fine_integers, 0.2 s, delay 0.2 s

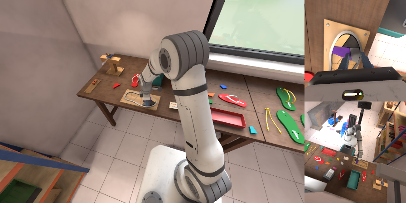R 438 343 46, 0 0 -100, -94 -34 0, 37. Base. Camera -5 172 685, 58 17 -80, 28 -96 0
43842,34288,4576,25654,-18091,-23,3650,0,0,0

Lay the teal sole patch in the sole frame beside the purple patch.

44093,29462,8394,26816,-18695,929,6744,15,-2,-3
